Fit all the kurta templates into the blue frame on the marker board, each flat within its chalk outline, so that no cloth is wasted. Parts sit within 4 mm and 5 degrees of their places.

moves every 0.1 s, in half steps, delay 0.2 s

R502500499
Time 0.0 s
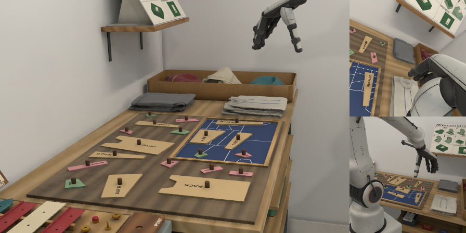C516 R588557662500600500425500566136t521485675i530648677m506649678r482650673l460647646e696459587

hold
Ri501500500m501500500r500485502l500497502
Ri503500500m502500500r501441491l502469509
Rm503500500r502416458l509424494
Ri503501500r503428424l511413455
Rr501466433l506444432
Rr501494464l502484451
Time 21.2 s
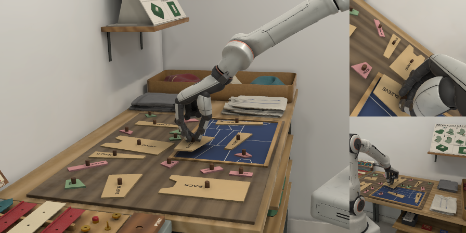C516 R512614591499600502407498536002t521553676i534578678m509576678r486558587l470557579e636505557

R502510499
R502508499
R499504498
R498502499
Ri500499500m499498499
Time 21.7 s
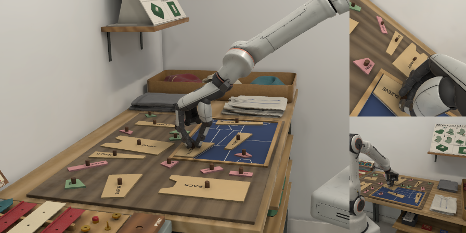C516 R512618591499600503406498535002t521553676i534578678m509576678r486558587l470557579e634505558

R502500499
hold
hold
hold
Rt500501500m500499500
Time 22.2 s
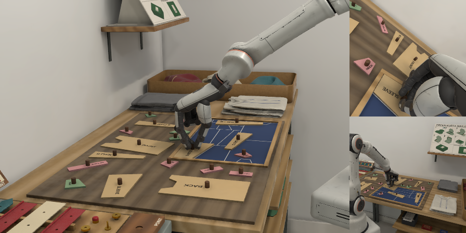C516 R512619591499600503406498535002t521553676i534578678m508576678r486558587l470557579e633505558

Rt500499500i499500500m500501500
Ri500501500
Rt500498500i500502500m500502500
Rt500498500i500503500m500503500
Rt500497500i500503500m500503500
Rt500494500i500507500m500509500r500500503l500499502
Rt500496500m500508500l500499503
Rt500497500r500499504l501499504
Rr500500503
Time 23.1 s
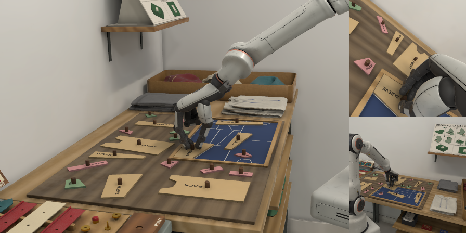C516 R512619591499600503406498535011t521549676i534583678m508581678r486558587l469556579e633505558

R501496502r500500503l501500503
hold
R502492501r500500502
R502484499
R502476499
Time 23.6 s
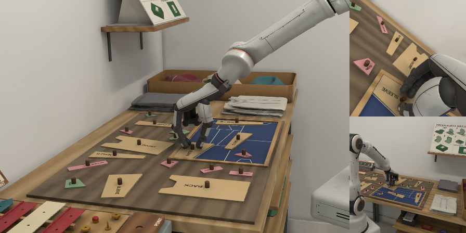C516 R511619591499600503406498535019t521546676i534587678m508587678r486558593l470555584e633505558

R502470499
R495466497
R481462492498502501500
R457468484498506499500
R425478474497508497500
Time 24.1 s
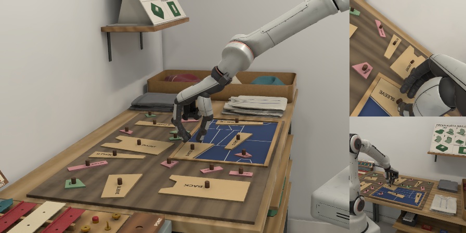C516 R511613591498600503406497535019t521546676i534587678m508587678r486557594l470556585e636505557

R402490466495508497500
R395496461496510501500
R395498461499510502500
R392496460501510502500
R397498461501510502500
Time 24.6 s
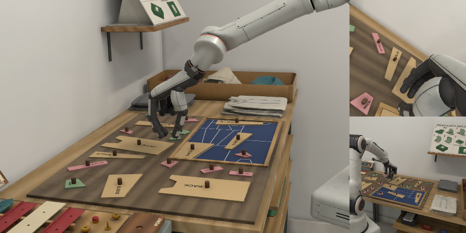C516 R491608583501600500409501542019t521546676i534587678m508587678r486557594l470556585e619508559

R397498461501510504500
R397500461501510504500
R395504461499510504500
R397510463499510502500
R404514465501510502500
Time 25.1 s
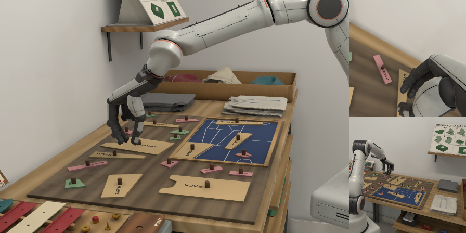C516 R462608572501600500414501551019t521546676i534587678m508587678r486557594l470556585e593519557

R417514468501508504500
R443512478
R468506488501502504500
hold
R498498501
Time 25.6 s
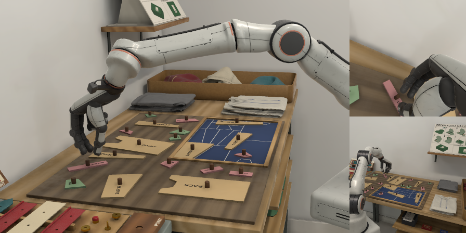C516 R438612563501600500418501557019t521546676i534587678m508587678r486557594l470556585e571539553

hold
R502498501
R502500501
R502506501
R502516501
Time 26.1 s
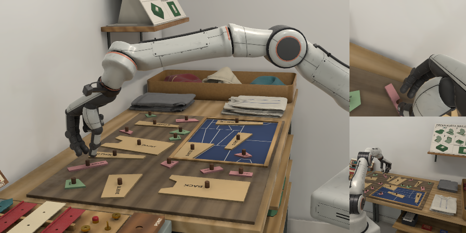C516 R436613562500600500418500557019t521546676i534587678m508587678r486557594l470556585e570541553

R502522501
R502522501
R502518501
R502510499
hold
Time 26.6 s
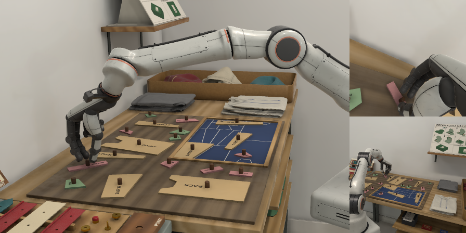C516 R436617563500600500418500557019t521546676i534587678m508587678r486557594l470556585e569542553

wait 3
R502498501
Ri500499500m500498500
Rt500504500i500495500m500495500
hold
Ri500495500m500495500
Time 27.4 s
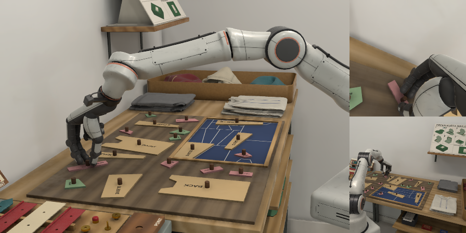C516 R436619563500600500418500558019t521546676i534587678m508586678r486557594l470556585e569542553

Rt500503501i500495500m500495500
Rt500503501i500495500m500495500
Rt500504500i500495500m500495500
Rt500506500i500494500m500495500
Rt500502500i500499500m500499500
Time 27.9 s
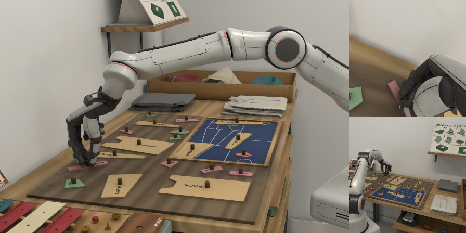C516 R436619563500600500418500558005t521552677i534578678m508578678r486557594l470556585e569542553

Rt500503499i499499499m500500499r500500498l500500499
Rr500500497l500500497
R502482499r500500496
R504464501m500499499l501501497
R513450509500498500500
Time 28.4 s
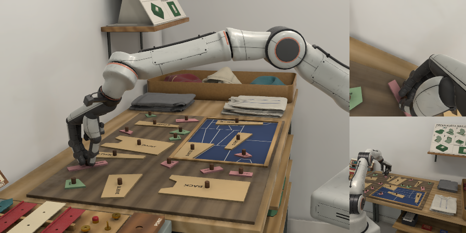C516 R436619563500600500418500558002t521554677i533577678m509577678r486557592l470556583e569542553

R523452523500494500500
R543462547500490500500
R565474568498484501500
R579488581498480501500
R583494588500480500500
